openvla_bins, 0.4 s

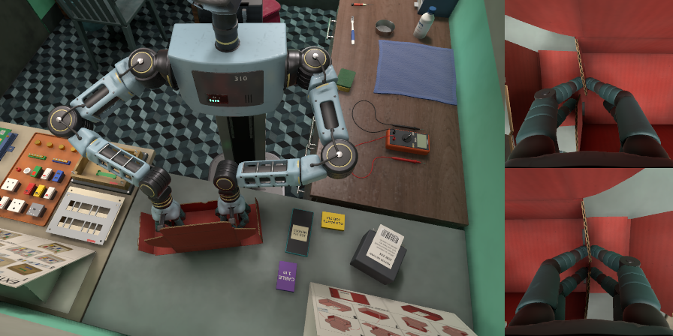R -259 199 1035, 6 72 69, -99 10 -2, 0, tips 18 -6 131, 19 8 131, -19 7 129, -19 -7 130. L -58 179 1033, 6 72 69, -99 10 -2, 0, tips 19 1 129, 19 -13 132, -19 -26 131, -19 31 131. Base. Camera 1834, -3 -47 -88

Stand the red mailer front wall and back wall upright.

108 135 125 128 128 128 0 128 128 128 128 128 128 128 128 128 128 129 127 108 135 125 127 128 130 0 128 141 132 128 128 128 128 128 128 128 128 128 128 128 128
